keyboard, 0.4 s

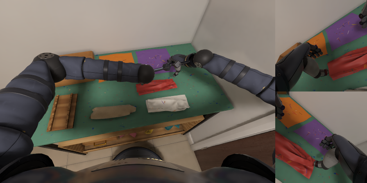R 198 524 473, -10 99 6, -33 -9 94, 56, tips 15 11 125, 21 83 126, 4 82 125, -12 83 121, -27 85 109. L 14 524 415, 2 99 11, 30 10 -95, 56, tips 15 -11 124, 21 -82 125, 4 -82 125, -12 -82 122, -27 -84 109. Base. Head 0 58. Camera 1410, 0 85 53, 100 0 0

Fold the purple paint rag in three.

R> d18 f7 w44 e3 l1 L> d16 f7 w56 k1 e5 j1
